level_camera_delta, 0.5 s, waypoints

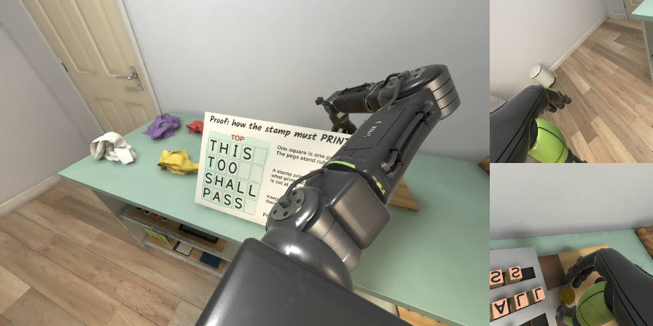R 416 409 628, -1 100 -1, 94 1 33, 32, tips 15 23 124, 23 70 125, 6 71 125, -10 40 66, -21 39 60. L -571 240 -69, 0 100 0, 87 0 -50, 96, tips 15 12 123, 21 -106 124, 4 -106 125, -13 -107 122, -28 -104 102. Base. Head -60 40. Camera 465, 0 65 76, 100 0 0

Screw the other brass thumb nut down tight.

R500425500500500500499t500500500i500500500m500500500r500500499l499500500 L500500500 B500500500 E501500
